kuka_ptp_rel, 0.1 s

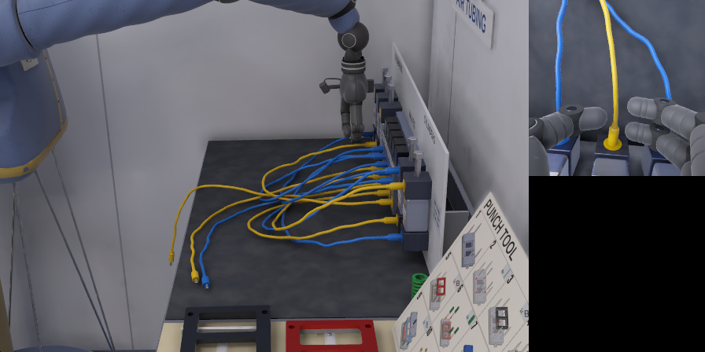R joints 105 -3 -120 65 -67 25 67, 902 143 76, 2 0 -100, -5 100 -1, 20, tips 0 -22 159, 15 21 160, -15 20 160. Torso joints 649. Base. Camera 774 -1791 821, -5 91 -40, 100 4 -3

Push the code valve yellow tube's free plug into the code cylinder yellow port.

PTP_REL {A1 1.03, A2 1.85, A3 0.87, A4 4.49, A5 0.13, A6 -1.23, A7 2.81}
GRIP(21.1)
